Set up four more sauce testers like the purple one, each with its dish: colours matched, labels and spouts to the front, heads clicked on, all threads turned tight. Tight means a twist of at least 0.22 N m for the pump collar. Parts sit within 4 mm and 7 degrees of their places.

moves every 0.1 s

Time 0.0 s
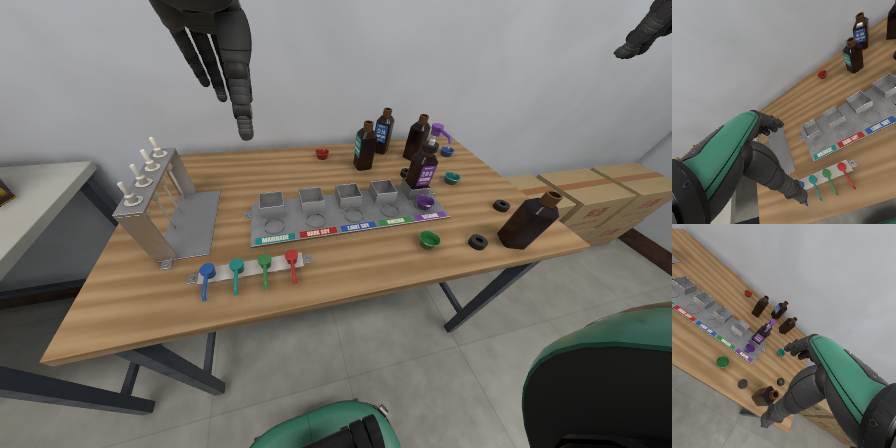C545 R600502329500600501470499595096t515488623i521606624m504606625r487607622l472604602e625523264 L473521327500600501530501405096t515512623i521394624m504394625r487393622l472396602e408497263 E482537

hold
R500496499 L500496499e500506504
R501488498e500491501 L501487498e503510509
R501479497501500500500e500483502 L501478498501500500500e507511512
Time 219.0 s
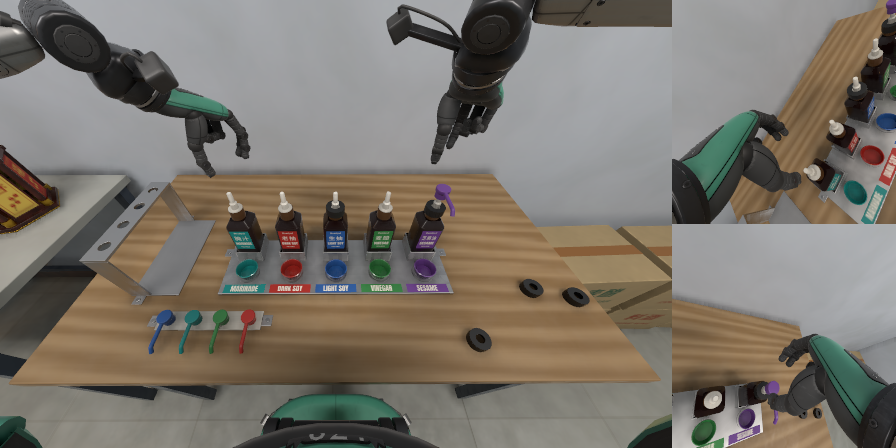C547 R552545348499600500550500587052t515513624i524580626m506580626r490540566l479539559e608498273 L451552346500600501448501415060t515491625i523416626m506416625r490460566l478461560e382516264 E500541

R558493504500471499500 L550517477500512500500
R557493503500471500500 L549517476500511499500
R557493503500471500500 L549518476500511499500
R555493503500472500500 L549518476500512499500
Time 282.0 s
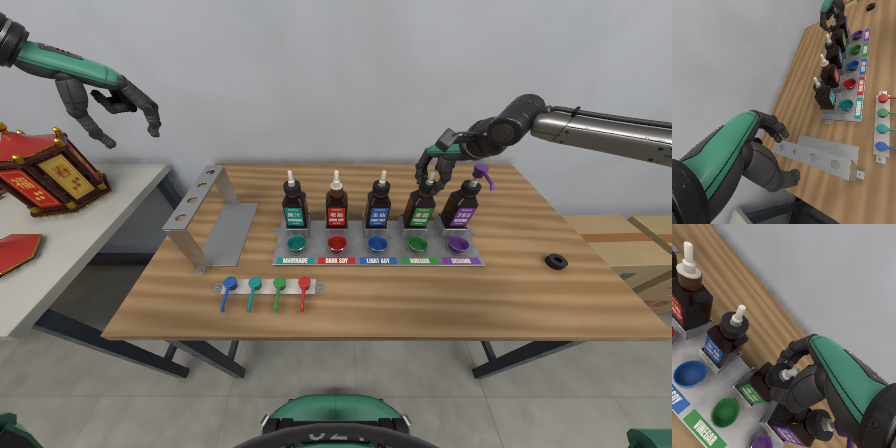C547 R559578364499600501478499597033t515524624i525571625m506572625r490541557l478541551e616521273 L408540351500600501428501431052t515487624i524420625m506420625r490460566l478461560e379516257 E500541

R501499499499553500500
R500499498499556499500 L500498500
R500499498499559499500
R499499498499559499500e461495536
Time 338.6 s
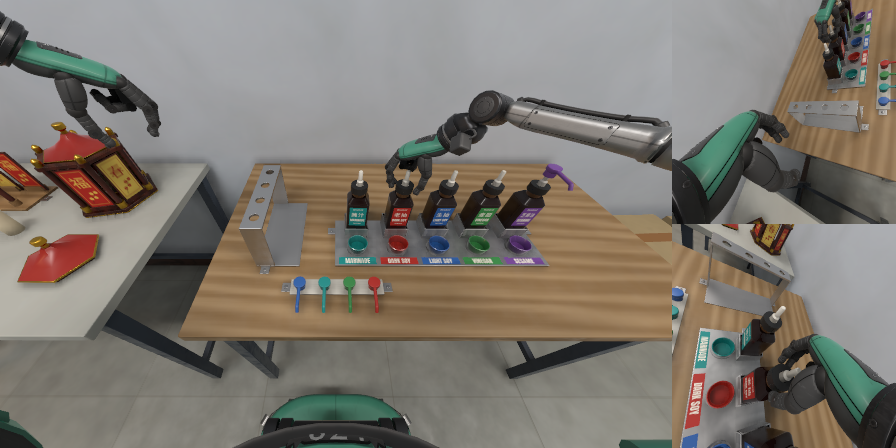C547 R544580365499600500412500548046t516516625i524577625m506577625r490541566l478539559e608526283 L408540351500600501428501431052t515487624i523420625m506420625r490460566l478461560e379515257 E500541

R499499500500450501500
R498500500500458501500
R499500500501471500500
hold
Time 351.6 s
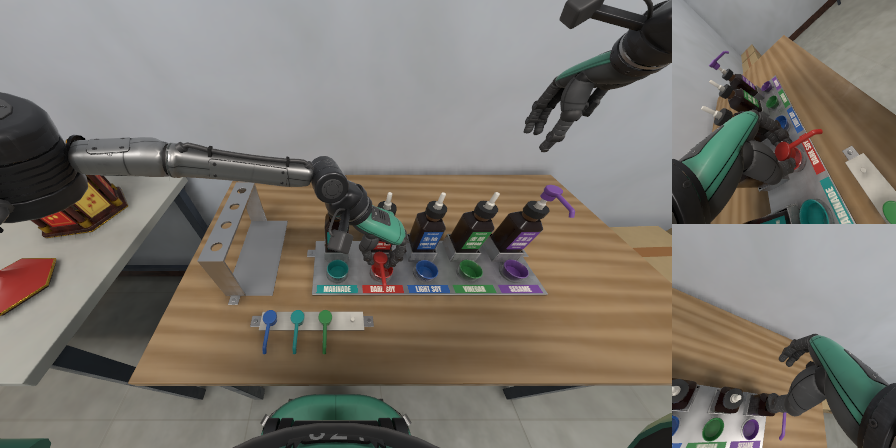C547 R594541351499600501528500596052t515513624i523580626m506580625r490540566l479539560e624512252 L524593319500600500400500499016t515469624i524439625m506438625r490458556l478458551e422523299 E500541

L500491502
L501482506
L503469514
L505461520
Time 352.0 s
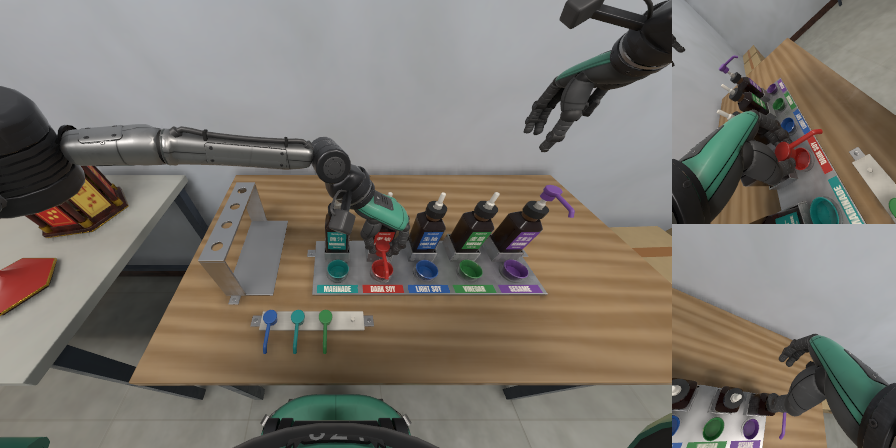C547 R594541351500600501528499596052t515513624i523580626m506580625r490540566l479539560e625512252 L525584323501600501400501499016t515469624i524439625m506438625r490458556l478458551e422521299 E500541

L506455525e509485501
L506454528
L507453530t500485495i499506498m500509496r500499500
L507457531
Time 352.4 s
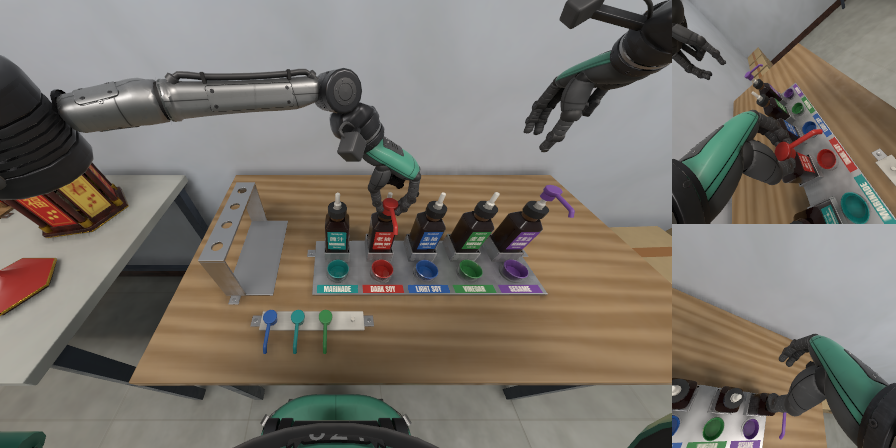C547 R594541351500600501528499596052t515513624i523580626m506580625r490540566l479539560e625512252 L527565335501600500400501499016t515469624i524439625m506438625r490458556l478458551e427516300 E500541

L507470533
L507487531501500500500
L505504521t501482494i499507498m500510496e515502503
L502514509t501480493i498509497m500511495
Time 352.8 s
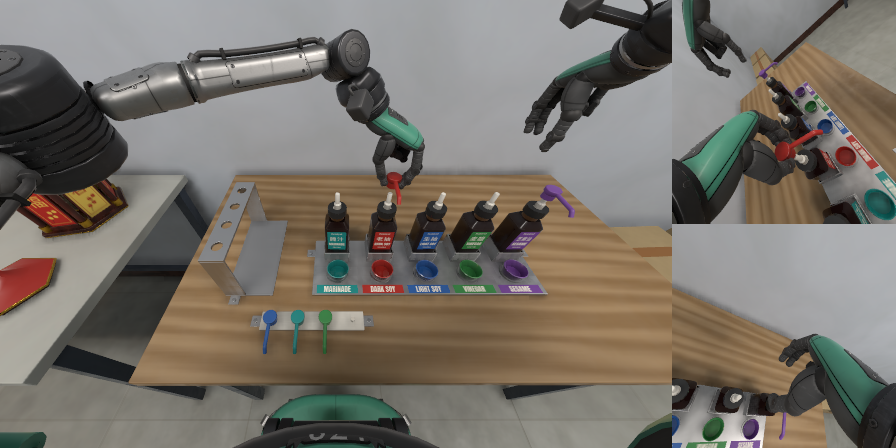C547 R594541351500600501528499596052t515513624i523580626m506580625r490540566l479539560e625512252 L530561345501600501400501499016t515469624i524439625m506438625r490457556l478458551e435516302 E500541

L500512501t501482494i499508498
L499506499t501485495i499506498m500509496
hold
Lm499509496
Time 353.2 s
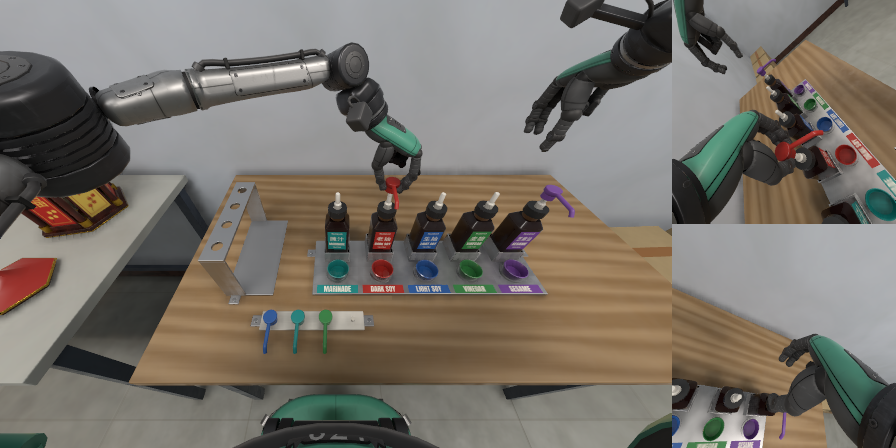C547 R594540351500600501528499596052t515513624i523580626m506580625r490540566l479539560e625512252 L529564345501600501400501499016t515470624i524439625m507438625r490457556l478458551e435517302 E500541

hold
hold
L500502500500499499500
L500504499500498499500
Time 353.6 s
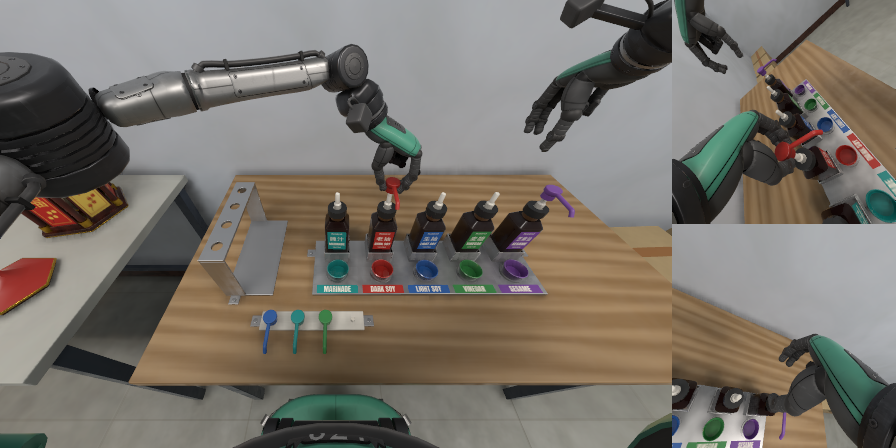C547 R594541351499600501528499596052t515513624i523580626m506580625r490540566l479539560e625512252 L530564345501600501400501498016t515469623i523439625m506438625r490457556l478458551e435517302 E500541

L500506499
L500506500499499500500
L500507500
L500507500498500500500
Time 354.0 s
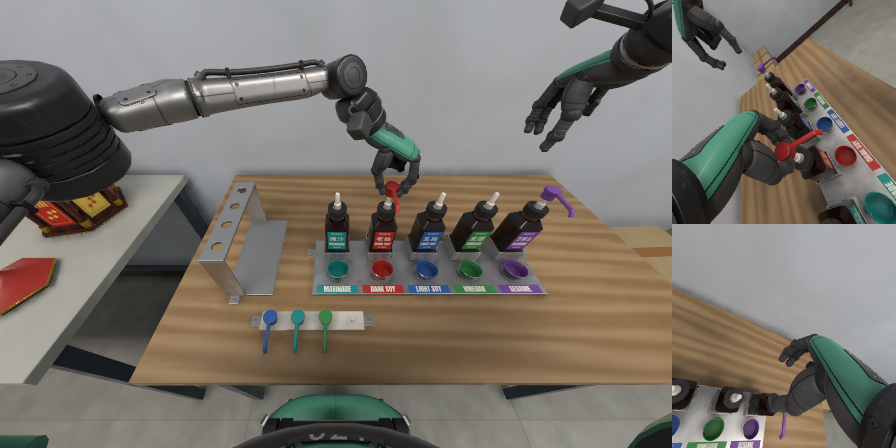C547 R594541351499600501528499596052t515513624i523580626m506580625r490540566l479539560e625512252 L530566345502600500400502497015t515470623i523439624m506439625r490457556l478458551e435518302 E500541

L500507500498500500500t501483495m500510496
L499508501498500500500t502481494i499507498m500511496
L500508500498500500500t502478493i499508498m499512495
L500506500t502477492
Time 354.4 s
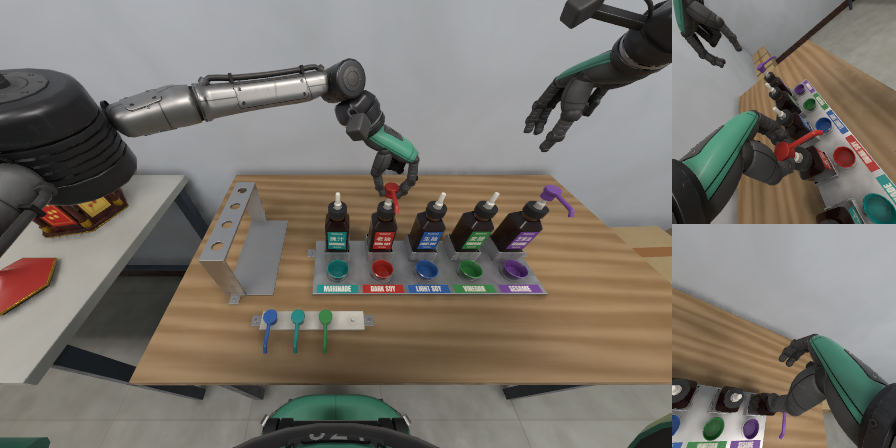C546 R594540351500600501528499596052t515513624i523580626m506580625r490540566l479539560e625512252 L530567345502600498400502497015t515469623i524440625m506439625r490457556l478458551e435520302 E500541

hold
Li498508497
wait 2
Lt501488497i500504499m500506498
Lt501500500i501500500m500501500
Lt500501500i500499500m500499500
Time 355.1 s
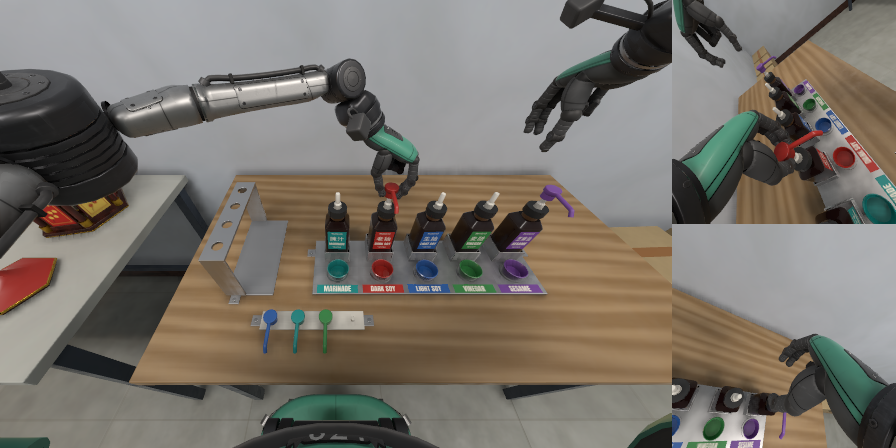C546 R594540351500600501528499596052t515513624i523580626m506580625r490540566l479539560e625512252 L530568345502600498400502497017t515471624i524439625m506438625r490457556l478458551e435520303 E500541

Lt500501500i500498500m500498500
Lt499501500i500498500m500498500
Lt499502500i500497500m500497500
Lt499507500i500493500m500493500r500500503l500501503
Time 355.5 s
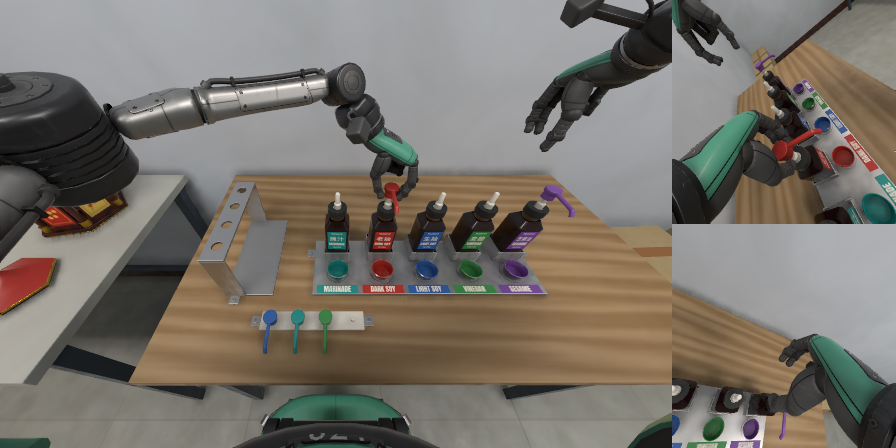C547 R594540351500600501528499596052t515513624i523580626m506580625r490540566l479539560e625512252 L530569345502600497400502497022t515473624i524436625m506435625r490457556l478458551e435520302 E500541

Li500493500m500493500r500501504
Lt500503500r501503505l501502506
Li500497501r500502505l501501503
L500497500r500500504l500500503
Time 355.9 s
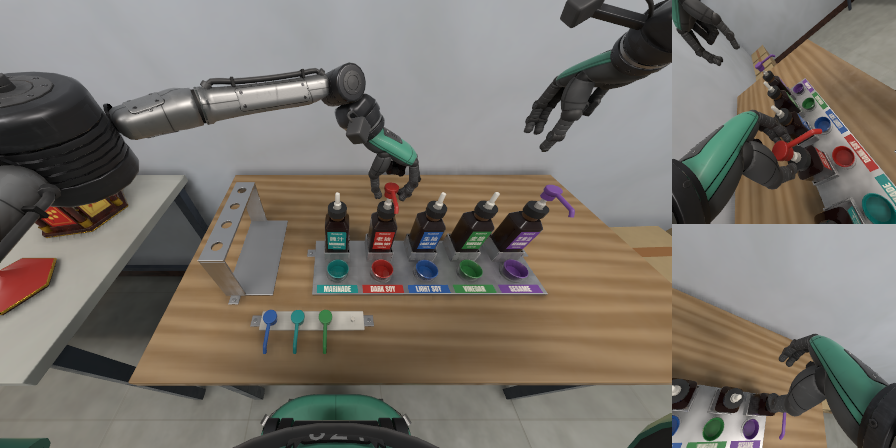C547 R594540351499600501528499596052t515513624i523580626m506580625r490540566l479539560e625512252 L530569345502600497400502497033t515477624i524429625m506429625r490460563l478460556e435520302 E500541

L500492499m501500500r500499503l500500502
L500486499r500500502
L500480500r500500502l501500501
L500480500501500500500r500501501l501500501
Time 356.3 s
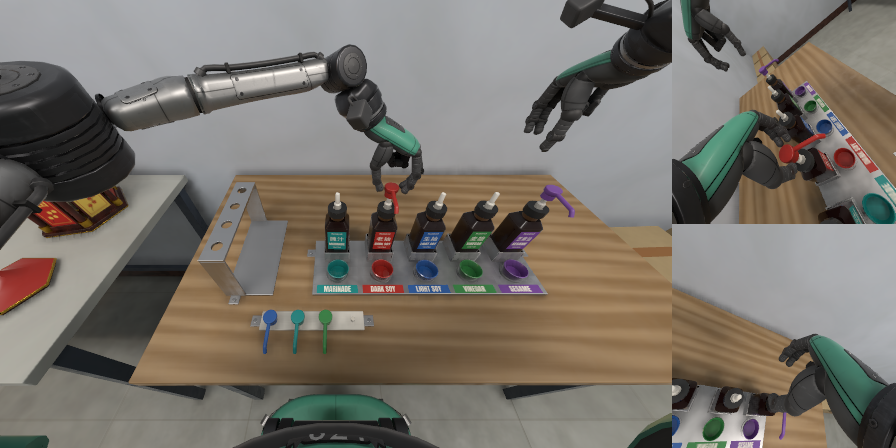C547 R594540351500600501528499596052t515513624i523580626m506580625r490540566l479539560e625512252 L530563345502600497400502497033t515477624i524428626m507429625r490459565l479460558e435518302 E500541

L499485499503500501500
L499492499503500501500l500501501
L499497500502500501500
L500499500
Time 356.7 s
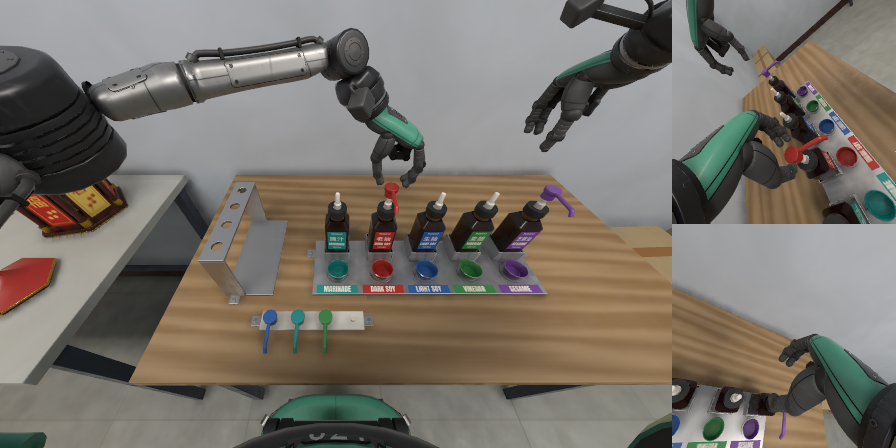C547 R594540351500600501528499596052t515513624i523580626m506580625r490540566l479539560e625512252 L529560345501600501400501497033t515477624i524428626m507429625r490460566l479461560e435516302 E500541

hold
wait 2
Lt500496501i500506500m500505501
Lt500490501i500512500m500511501
Lt500489500i500511500m500511500
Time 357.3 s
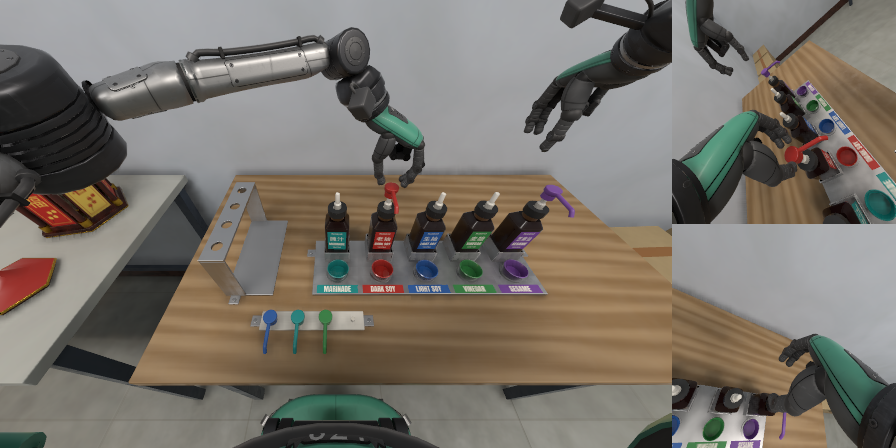C547 R594540351499600501528499596052t515513624i523580626m506580625r490540566l479539560e625512252 L529560345501600501400501497024t515473625i524434626m507434626r490460566l478461560e435516302 E500541

Lt501486496i499507498m499507497l500500499
Lt500498500i500503500m500503500l501500500
Lt501494498i500504499m500504499
Lt502480492i498512496m499512495r500499498l500499498
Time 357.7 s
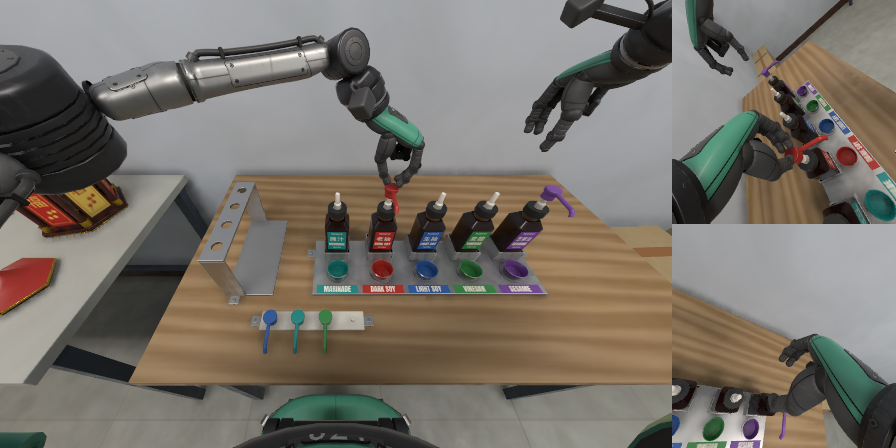C547 R594541351499600501528499596052t515513624i523580626m506580625r490540566l479539560e625512252 L529560345501600501400501497007t515464623i523442625m506442625r490460566l479461559e435516302 E500541

Lt501500500i500501500m500501500r500499500l500499500
Lt499508503i501495502m500495502r500500501l500500501e500495499
L499499499
L499501499
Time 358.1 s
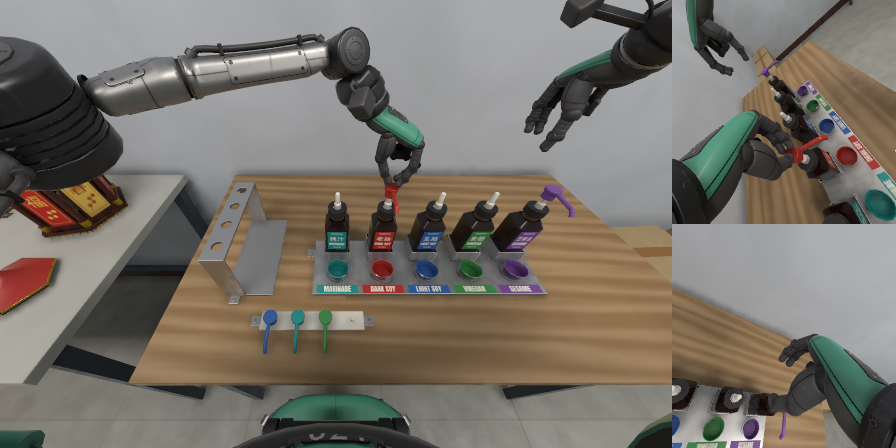C547 R594540351499600501528499596052t515513624i523580626m506580625r490540566l479539560e625512252 L529560345501600501400501497007t515464624i524442626m506442625r490460566l479461560e435514301 E500541

L498506499
L498510499
L498512500
L498514500
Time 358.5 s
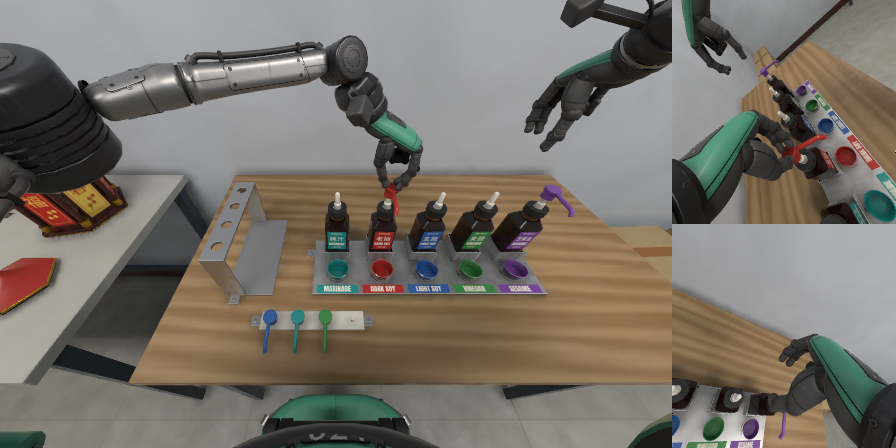C547 R594540351499600501528499596052t515513624i523580626m506580625r490540566l479539560e625512252 L529562345501600501400501497009t515465624i524440626m506441625r490460566l479461560e434516302 E500541

L497517500
L496518501
L496519501i500501499m501500501
Lt500501501
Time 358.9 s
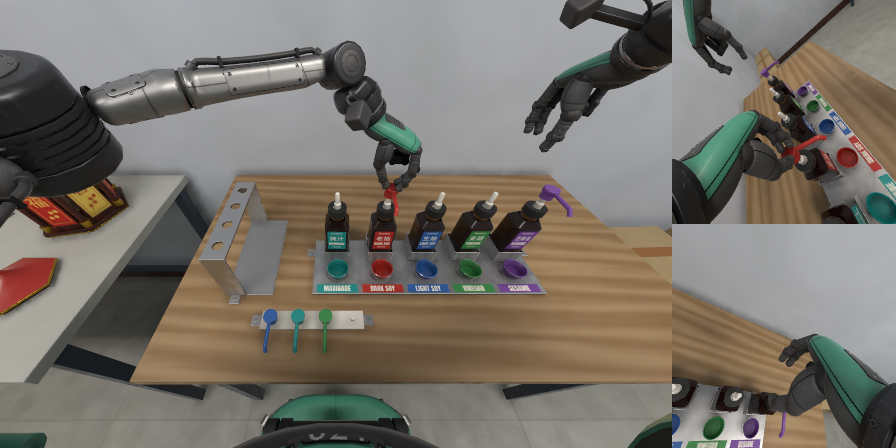C546 R594540351500600501528499596052t515513624i523580626m506580625r490540566l479539560e625512253 L529562345503600502400503497009t515465624i524440626m506441624r490460566l479461560e433517302 E500541

Lt501500500i500502499m501499501
L496518501t501494498i499505499m500502500r500500499l500500499
Lt501492498r500500497l500500498
Lt501491498l500500497
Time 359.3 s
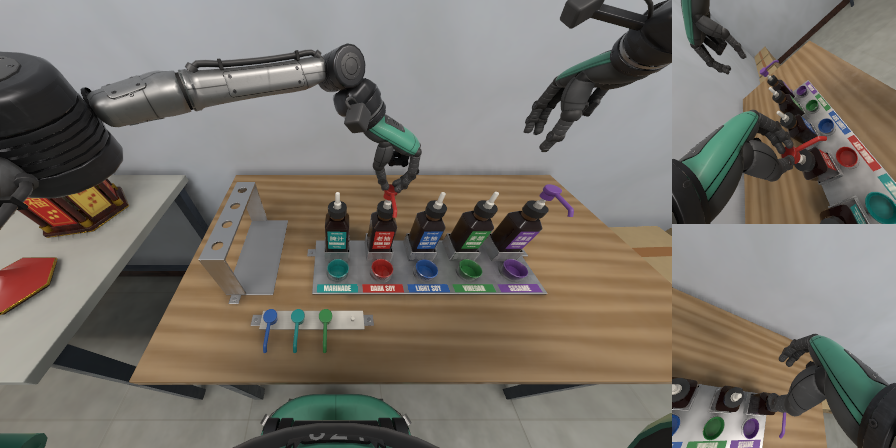C546 R594540351499600501528499596052t515513624i523580626m506580625r490540566l479539560e625512253 L529563345503600502400503497007t515465624i524442625m506442624r490460565l479461559e433517302 E500541

L497511501499500502500t501491497i499504499r500500497
L498504501499500501500t501491497i499505499m500502499l501499498
L498498501t501491497i499506499m500503499r500499498l501499498
L499492501t501490497i499507498r500499497l500499498
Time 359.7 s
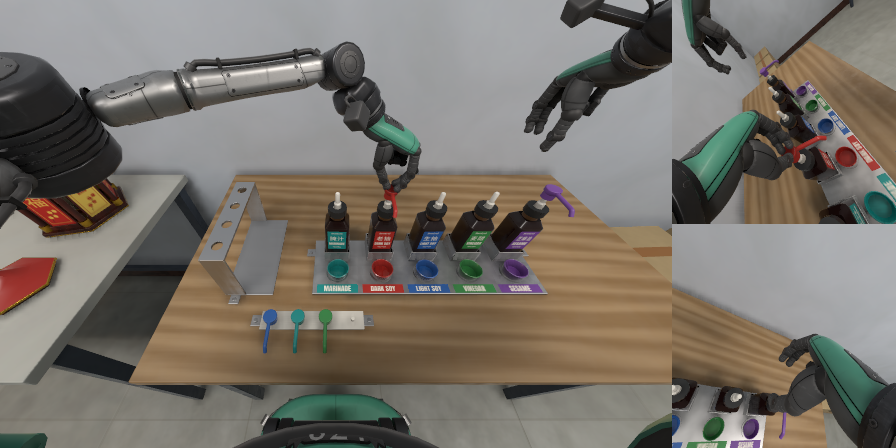C547 R594540351499600501528499596052t515513624i523580626m506580625r490540566l479539560e625512252 L529562344502600501400502497001t515460623i523444625m506444623r490460562l479460556e433517302 E500541

L500489501500500502500t501491497m500502499l500500498
L501492500t499509503i501495501m500496502r500500502l500501502
hold
hold
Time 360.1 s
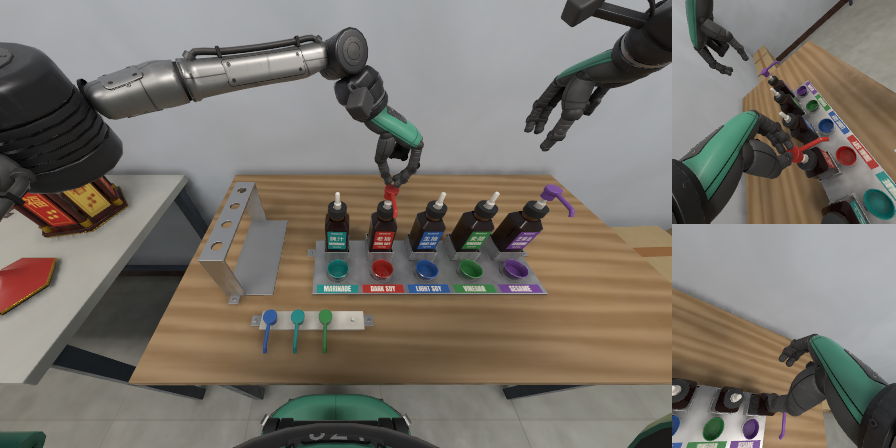C547 R594540351499600501528499596052t515513624i523580626m506580625r490540566l479539560e625512252 L529560345501600501400501497001t515459623i524444624m506443624r491459561l479461556e434515302 E500541

Lr500500502l500500502
hold
Lr499500502l500500502
L500501499500501500500t500506500i500495500m500495500r499500502
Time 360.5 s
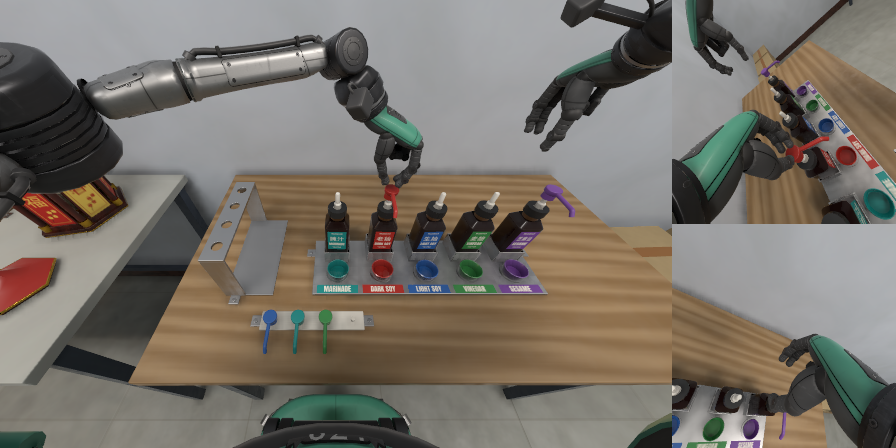C547 R594540351500600501528499596052t515513624i523580626m506580625r490540566l479539560e625512252 L529560345501600501400501497009t515465624i524441625m506441625r490459565l478461559e434515301 E500541

L501505500500504500500t500511500i500489500m500489500r500500502
L501506500500505500500t500514500i500486500m500486500
L501504500
hold
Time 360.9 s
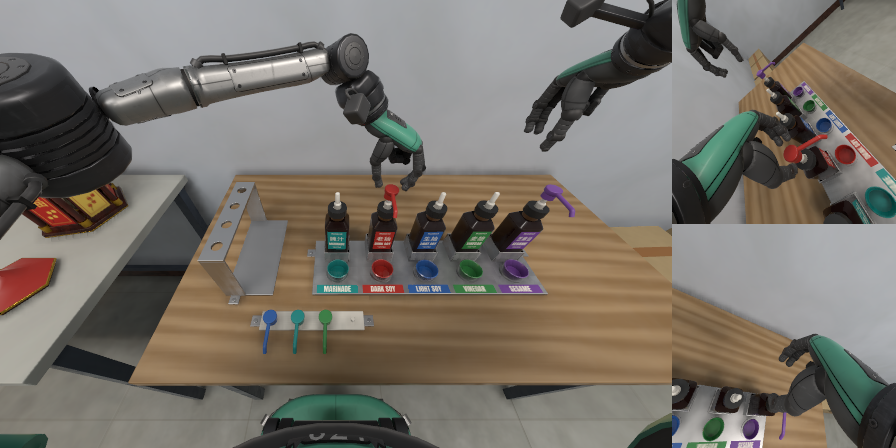C547 R594540351499600501528499596052t515513624i523580626m506580625r490540566l479539560e625512252 L529562345501600501400501502037t515479624i524427625m506427625r490459566l478461559e435517302 E500541

hold
hold
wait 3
L500503500
L500509500
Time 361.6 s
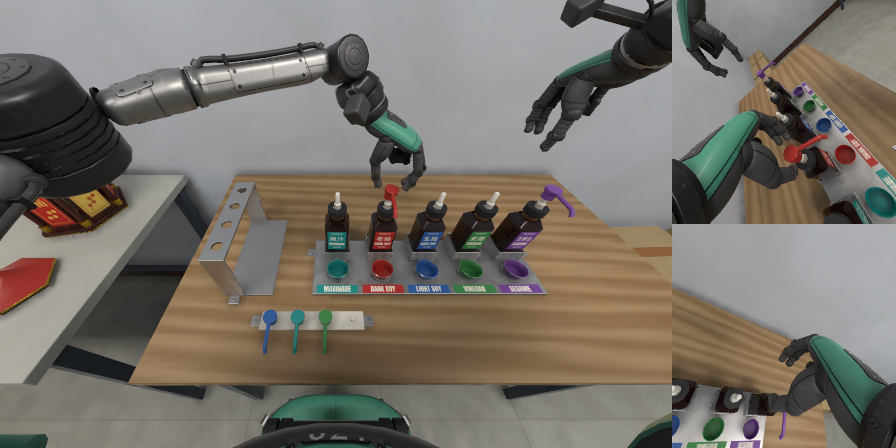C547 R594540351499600501528499596052t515513624i523580626m506580625r490540566l479539560e625512252 L529562345501600501400501502039t515480624i524426625m506426625r490459566l478461559e435517302 E500541

L500514499e500505501
L500515499e500505501
L500512500e499504500
Le500502500
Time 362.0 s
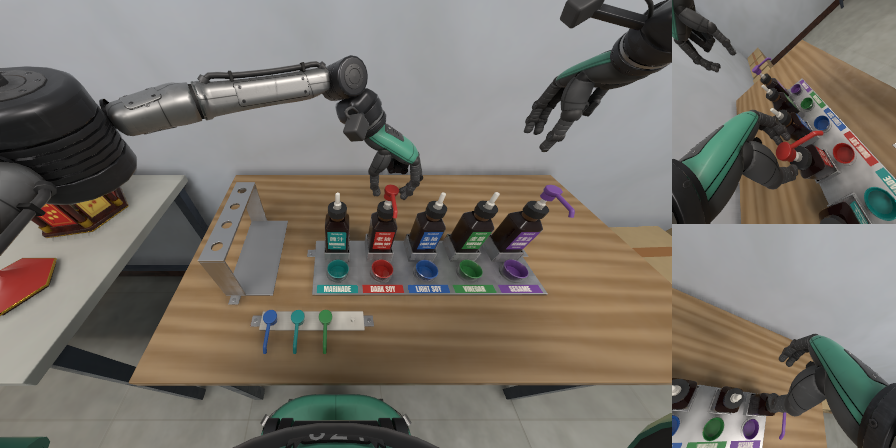C547 R594541351499600501528499596052t515513624i523580626m506580625r490540566l479539560e625512252 L529568345500600501400500502039t515480624i524426625m506426625r490459566l478461559e435520302 E500541

L500502500
hold
hold
hold
Lt500495500i500502500m500502500
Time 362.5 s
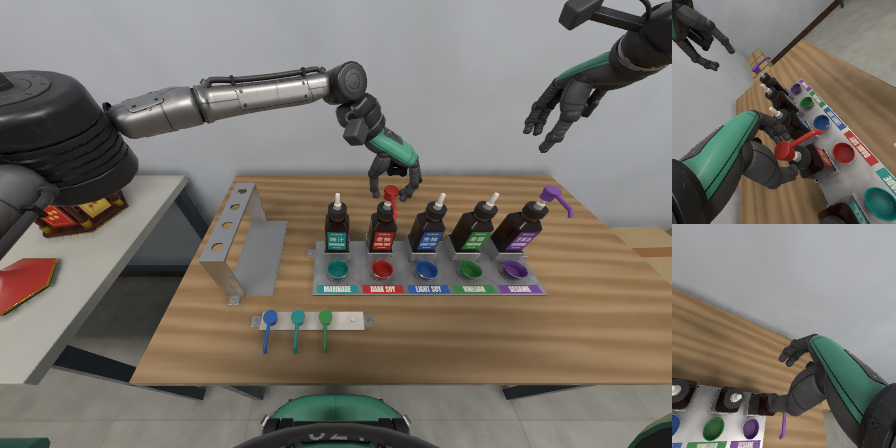C546 R594541351500600501528499596052t515513624i523580626m506580625r490540566l479539560e625512252 L529569345501600501400501502039t515480624i524426625m506426625r490459566l478461559e435520302 E500541

Lt500490500i500508500m500508500
Lt500488500i500511500m500511500
Lt500495500i500511500m500511500
Lt500496500i500505500m500505500
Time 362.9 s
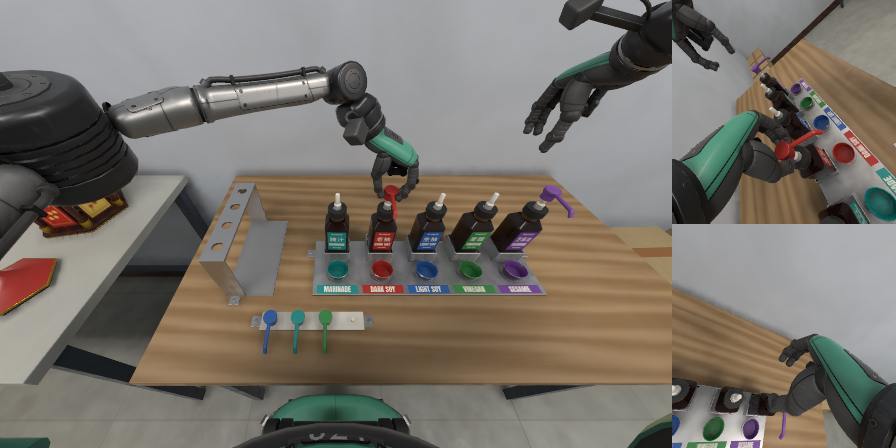C546 R594541351499600501528499596052t515513624i523580626m506580625r490540566l479539560e625512252 L529568345501600501400501502019t515470625i524436625m506436625r490459566l478461559e435520302 E500541

Lt501496499i499501500m500501500
Lt502485495i499504498m500504497r500500498l501500498
Lt503476491i498509496m499509495r500500497
Lt503475491i498511496m499512495l501500497
